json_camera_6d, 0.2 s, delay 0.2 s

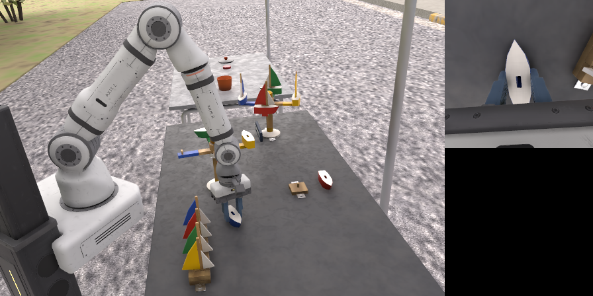R 32 204 1167, 8 89 45, -92 25 -31, 31. Base. Camera 737, -9 -89 -46
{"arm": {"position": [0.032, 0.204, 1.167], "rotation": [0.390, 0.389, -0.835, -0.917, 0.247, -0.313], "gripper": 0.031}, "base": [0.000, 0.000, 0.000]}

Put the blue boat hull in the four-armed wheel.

{"arm": {"position": [0.021, 0.165, 1.147], "rotation": [0.386, 0.389, -0.837, -0.918, 0.249, -0.308], "gripper": 0.000}, "base": [0.000, 0.000, 0.000]}
